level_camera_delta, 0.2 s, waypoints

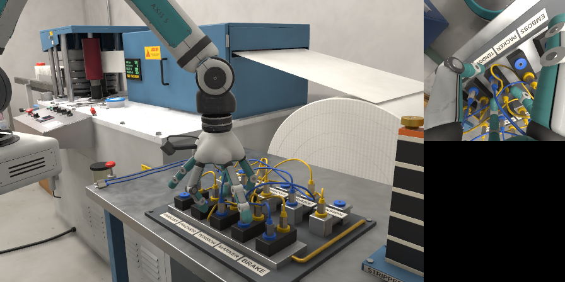R 6 307 680, 1 100 0, 75 0 66, 68, tips 0 -41 144, 113 -37 129, 24 33 143, -26 35 143, -113 -36 129. Base. Camera 1189, -1 26 97, 100 3 0

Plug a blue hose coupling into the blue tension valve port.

R497491501500500501499t500500500i499500500m500500500r500500500l500500500 B500500500
